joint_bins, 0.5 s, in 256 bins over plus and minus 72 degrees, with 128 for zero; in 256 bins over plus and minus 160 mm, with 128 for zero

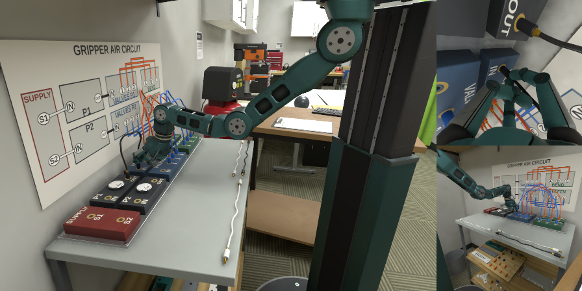R joints 36 40 60 1 -91 3, 591 -378 930, 60 -46 -65, 49 -44 76, 17, tips 0 29 105, 9 5 149, -10 6 149. Torso joints 726. Base. Camera 588 579 1350, -29 -89 -36, -95 31 0

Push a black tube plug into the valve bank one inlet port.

128 127 135 128 123 128 27 128 128 130 128 128 128 128 128 128 128 128 128 128
